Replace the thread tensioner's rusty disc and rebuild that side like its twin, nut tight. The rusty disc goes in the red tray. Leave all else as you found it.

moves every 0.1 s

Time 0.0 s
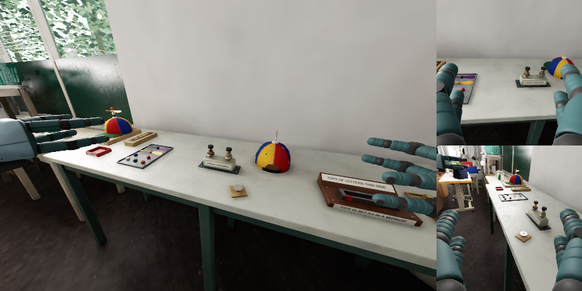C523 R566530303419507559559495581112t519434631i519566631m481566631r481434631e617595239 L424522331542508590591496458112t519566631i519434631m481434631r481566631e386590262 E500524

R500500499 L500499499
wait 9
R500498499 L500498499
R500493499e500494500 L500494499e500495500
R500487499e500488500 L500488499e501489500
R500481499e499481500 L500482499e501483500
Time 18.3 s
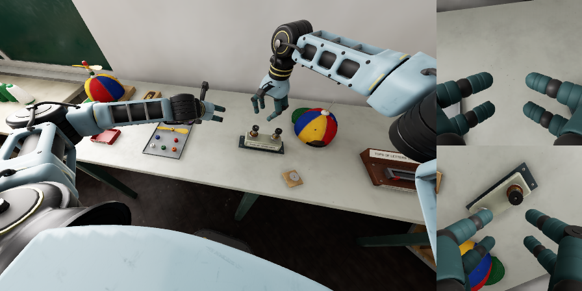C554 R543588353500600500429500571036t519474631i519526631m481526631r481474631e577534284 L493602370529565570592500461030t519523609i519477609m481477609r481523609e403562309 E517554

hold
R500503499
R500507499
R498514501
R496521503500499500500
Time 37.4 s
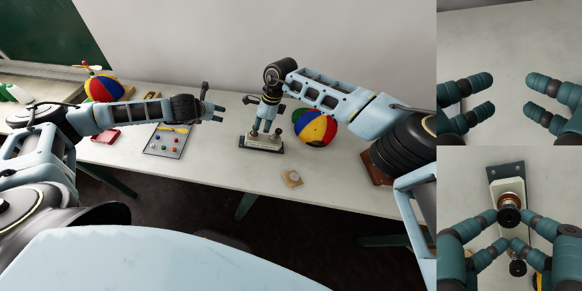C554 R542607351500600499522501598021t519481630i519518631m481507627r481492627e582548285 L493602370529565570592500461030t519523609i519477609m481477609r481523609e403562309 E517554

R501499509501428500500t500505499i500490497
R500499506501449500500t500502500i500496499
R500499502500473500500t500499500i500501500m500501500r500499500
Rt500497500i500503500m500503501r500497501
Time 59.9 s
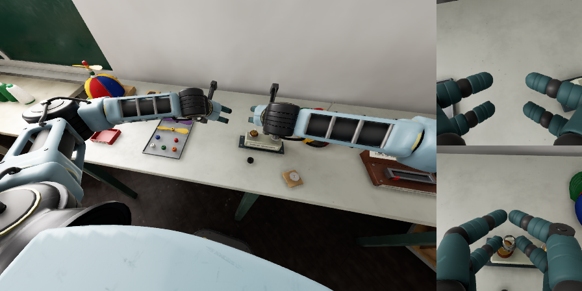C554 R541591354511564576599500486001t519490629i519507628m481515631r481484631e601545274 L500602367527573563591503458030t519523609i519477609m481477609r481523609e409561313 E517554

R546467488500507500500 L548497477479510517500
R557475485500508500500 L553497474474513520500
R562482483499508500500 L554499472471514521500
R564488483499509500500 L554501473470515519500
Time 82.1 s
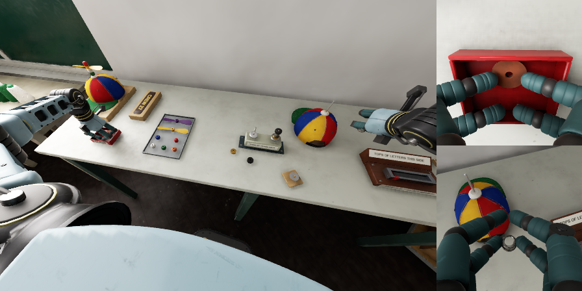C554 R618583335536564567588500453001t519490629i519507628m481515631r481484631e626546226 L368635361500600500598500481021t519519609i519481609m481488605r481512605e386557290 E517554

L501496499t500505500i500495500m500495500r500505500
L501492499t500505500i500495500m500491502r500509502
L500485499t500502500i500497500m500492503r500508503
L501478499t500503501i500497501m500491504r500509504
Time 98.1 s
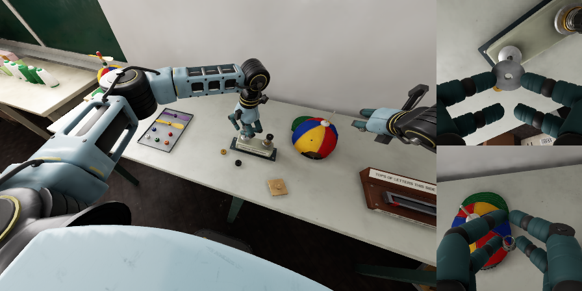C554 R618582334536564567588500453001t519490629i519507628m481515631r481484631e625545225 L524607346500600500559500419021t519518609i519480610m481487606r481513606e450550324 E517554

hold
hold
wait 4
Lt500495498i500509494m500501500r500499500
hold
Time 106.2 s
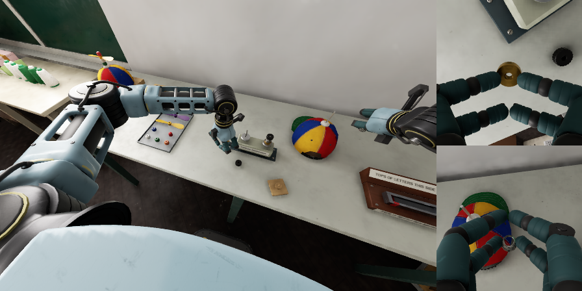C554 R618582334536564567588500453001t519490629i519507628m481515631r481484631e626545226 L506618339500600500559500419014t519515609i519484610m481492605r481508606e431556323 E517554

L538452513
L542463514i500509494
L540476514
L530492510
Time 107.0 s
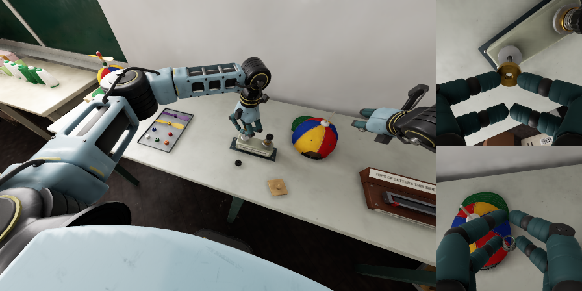C554 R618582334536564567588500453001t519490629i519507628m481515631r481484631e625545225 L524606346500600500559500419014t519515609i519484610m481492605r481508606e450551324 E517554

hold
hold
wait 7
L499500499
L500502499
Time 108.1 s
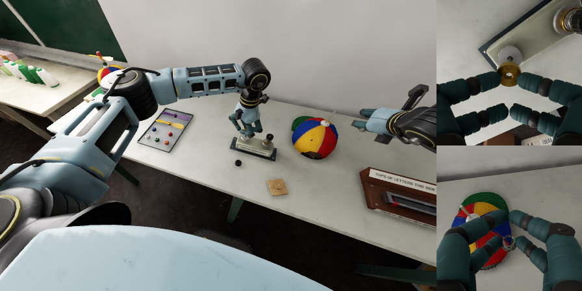C554 R618582334536564567588500453001t519490629i519507628m481515631r481484631e625545225 L524606346500600500559500419014t519515609i519484610m481492605r481508606e450551324 E517554

L500504499t500496498i500510493
L500505499
L499510499
L499515499
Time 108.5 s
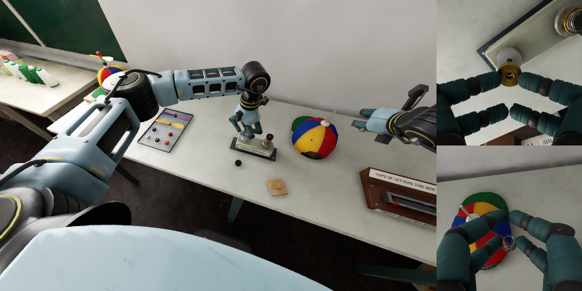C554 R618582334536564567588500453001t519490629i519507628m481515631r481484631e625545225 L524609346500600500559500419014t519516610i519485610m481492605r481508606e450552324 E517554

L499520499
L499521499
L499519499
L499515499
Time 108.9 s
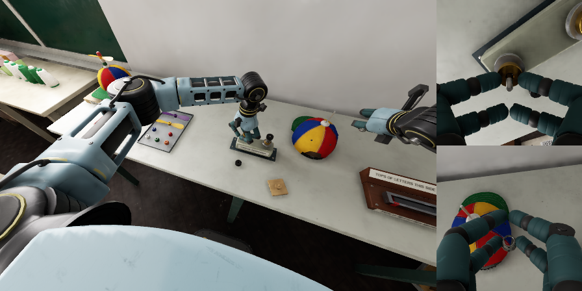C554 R618582334536565567588500453001t519490629i519507628m481515631r481484631e625545225 L524616346500600500559500419014t519516610i519485610m481492605r481508606e451555324 E517554

hold
hold
hold
hold
R494499500 Li500507495
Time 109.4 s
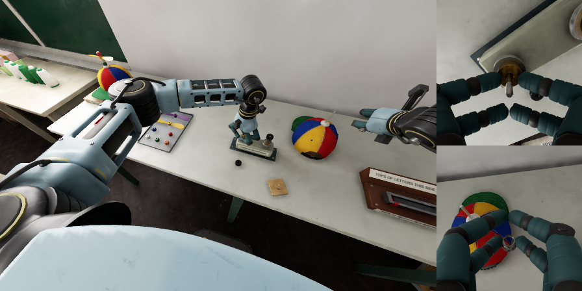C554 R618582334536564567588500453001t519490629i519507628m481515631r481484631e626545225 L524617346500600500559500419014t519516610i519485610m481492605r481508606e451556324 E517554

R487498501 Lt500498499i500503498
R474497504500499500500 Lt500501500i500499500m500499500r500501500
R462496506500498500500 Lt500503500i500497500m500497500r500503500
R451496508500497500500 L499498499t500506500i500495500m500495500r500505500
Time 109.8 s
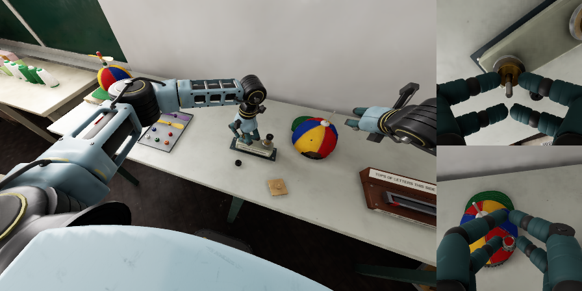C554 R611582336535565568588500453001t519490629i519507628m481515631r481484631e625545229 L524617346500600500559500419016t519516610i519484610m481491606r481509606e450556324 E517554

R443496509500496500500 L498495499i500493500m500490502r500510502
R438496510500496500500e488490542 L498489499i500496500m500491503r500509503
R436496510500496500500 L498483499m500493503r500507503
R435497510500495500500 L499477500m500496502r500504502
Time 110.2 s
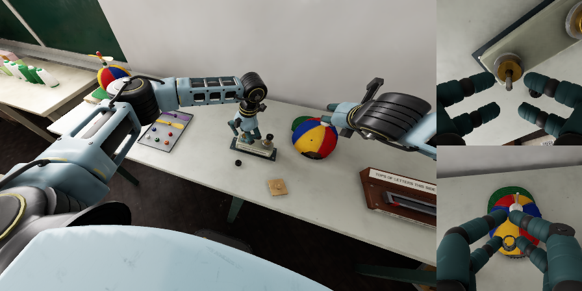C554 R592581339533565569590500457001t519490629i519507628m481515631r481484631e622542242 L524614346500600500559500419026t519521610i519479610m481482608r481518608e450555324 E517554

R435499510500495500500 L498473500501499500500i500500499
R435501510500495500500 L491469503505495498500t500500499
R436502510500495500500 L480468507511491496500m500499500r500501500
R436504510500495500500e469495544 L464474514519485492500e450483499
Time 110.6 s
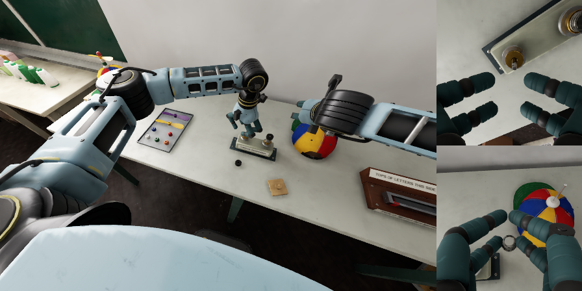C554 R570581343529565571592500462001t519490629i519507628m481515631r481484631e614540257 L522604347502600506562503422026t519521609i519479609m481480609r481520609e446550324 E517554

R436505510500495500500e466496542 L452482519524480488500
R436508509501495500500e463499540 L444493523528477484500
R437511509501495500500 L442499525529476481500
R439517509501495500500 L442504526529477479500
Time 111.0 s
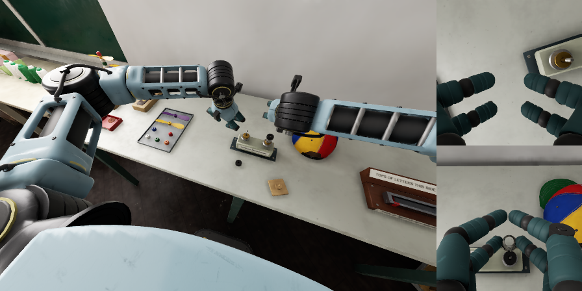C554 R549583347526564572594500467001t519490629i519507628m481515631r481484631e602539272 L505600356513592538581512443026t519521609i519479609m481479609r481521609e423548321 E517554

R443522509500495501500 L444506525527479478500
R453528507 L449507522523483480500
R465531504500497500500 L455507519518487483500
R480528502 L467505514513492488500
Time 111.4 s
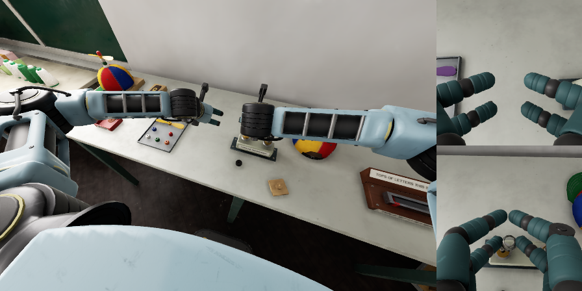C554 R532592350522565573596500471001t519490629i519507628m481515631r481484631e590544281 L488602364522573565593504465026t519521609i519479609m481479609r481521609e402553309 E517554

R491521500501498500500 L478503509508495493500
R498512499 L489501504
hold
L500500500501500500500
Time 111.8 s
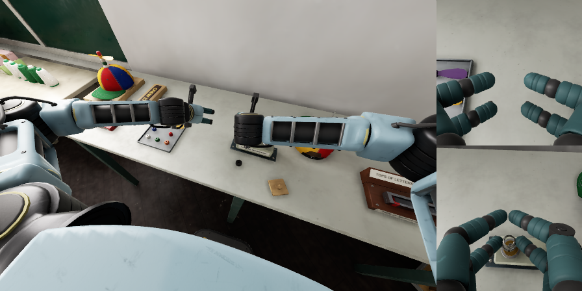C554 R529598350521564574596500473001t519490629i519507628m481515631r481484631e587546283 L482603367523567571595500469026t519521609i519479609m481479609r481521609e397554305 E517554

hold
L500499499
R501500499
hold
hold
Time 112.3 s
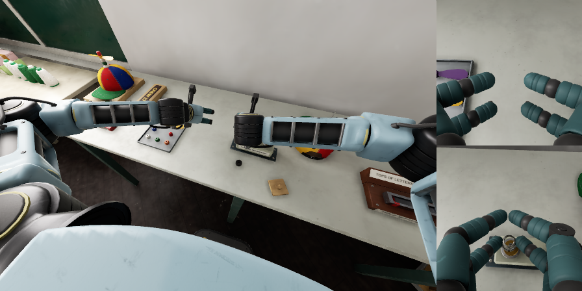C554 R529598350521564574596500473001t519490629i519507628m481515631r481484631e587547283 L482603367524566571595500469026t519521609i519479609m481479609r481521609e397555305 E517554

R503500498 L502499499
R503500498
L502499499
hold
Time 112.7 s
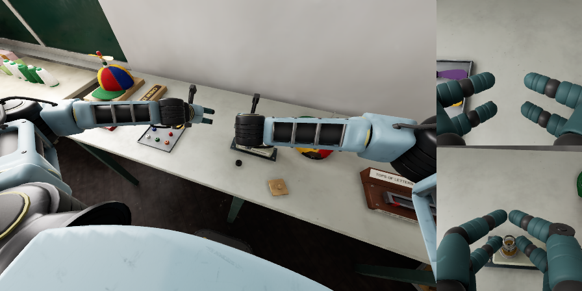C554 R529598350521564574596500473001t519490629i519507628m481515631r481484631e588547282 L482603368524566571595500469026t519521609i519479609m481479609r481521609e397555305 E517554

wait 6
R501501499
R501502499
R501504499
R500505498
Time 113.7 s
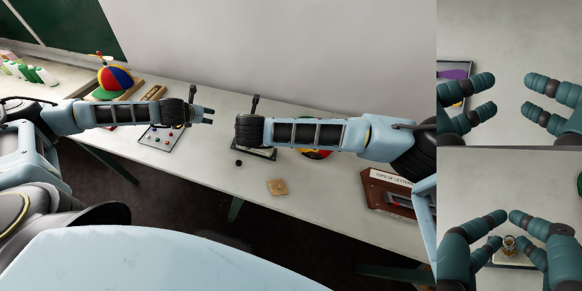C554 R530599350521564574596500473001t519490629i519507628m481515631r481484631e588547282 L482603367524566571595500469026t519521609i519479609m481479609r481521609e397555305 E517554

R500508498
R500512498
R501516499
R501518499
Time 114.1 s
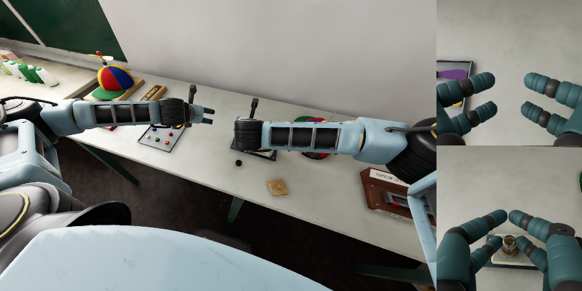C554 R529603350521564574596500473001t519490629i519507628m481515631r481484631e587549283 L482603367524566571595500469026t519521609i519479609m481479609r481521609e397555305 E517554

R501515499
R501511499
R501506499
hold
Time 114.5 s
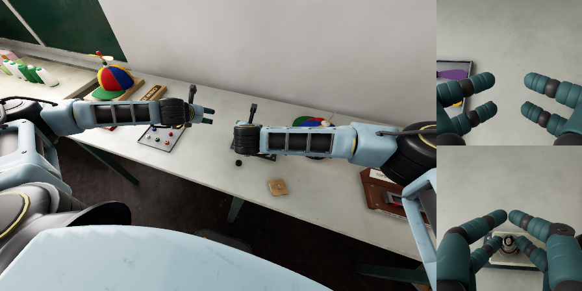C554 R529607350521564574596500473001t519490629i519507628m481515631r481484631e587551283 L482603367524566571595500469026t519521609i519479609m481479609r481521609e397555305 E517554

hold
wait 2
Rt500498500i500503501m500495498r500506498
Rt500492501i500509502m500501500r500500499
Rt500488501i500514502m500506500r500494500
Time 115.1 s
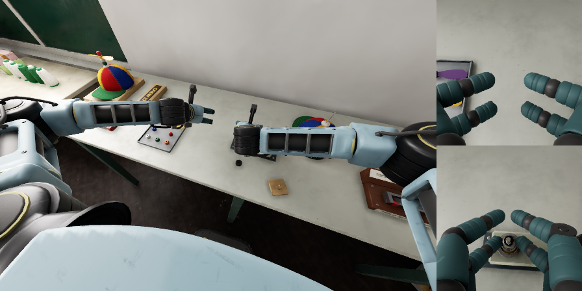C554 R530608350521564574596500473005t519488630i519510629m481516631r481484631e587551283 L482603368524566571595500469026t519521609i519479609m481479609r481521609e397555305 E517554

R500498498t500490501i500513502m500507500r500493500
R500495499t500494501m500507500r500494500
R500489499m500504500r500497500
R501485499m500501500
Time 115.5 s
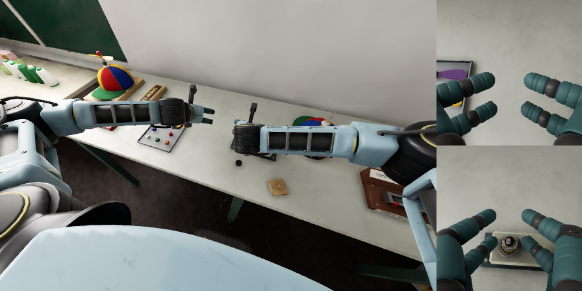C554 R529606350521564574596500473028t519478631i519522631m481523631r481477631e587551283 L482603367524566571595500469026t519521609i519479609m481479609r481521609e397555305 E517554

R501479499
R500475497499500500500t500496500i500505500m500504500r500496500
R498472491494497499500
R496473481487494497500
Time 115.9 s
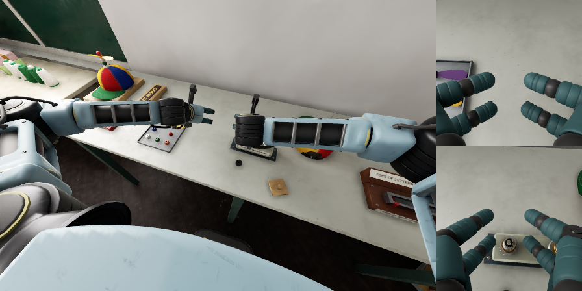C554 R529598348520567572597498474035t519474631i519526631m481526631r481474631e588547282 L482603367524566571595500469026t519521609i519479609m481479609r481521609e397555305 E517554

R493485468479489495500
R491502458471484495500 L501499498
R490519453465479495500
R490530455462476496500
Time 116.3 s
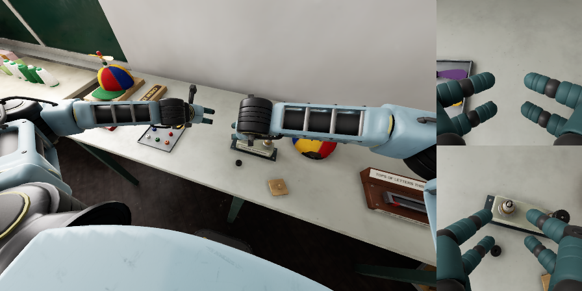C554 R526599335514586549599487496037t519474631i519527631m481527631r481474631e590543281 L482603367524566571595500469026t519521609i519479609m481479609r481521609e397555305 E517554

R492538459461473499500
R493543465462473502500
R495544473467476504500
R497541481474481504500
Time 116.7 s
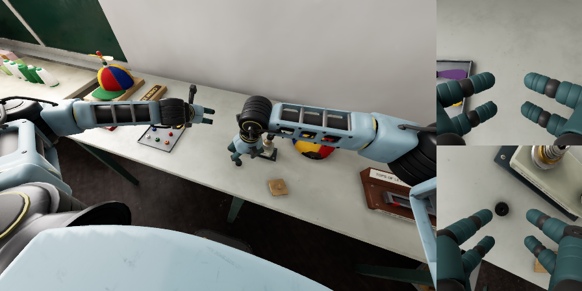C554 R523614323503599512595493530037t519474631i519527631m481527631r481473631e590550281 L482603367524566571595500469026t519521609i519479609m481479609r481521609e397555305 E517554

R499532489483487503500
R500522495490492502500
R501512498
R501505498
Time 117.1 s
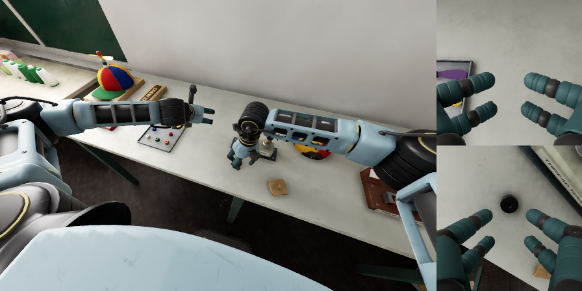C554 R523621321500600500592500539037t519474631i519527631m481527631r481473631e588555282 L482603367524566571595500469026t519521609i519479609m481479609r481521609e397555305 E517554

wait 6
R500499499
hold
hold
R500501499
R501505499
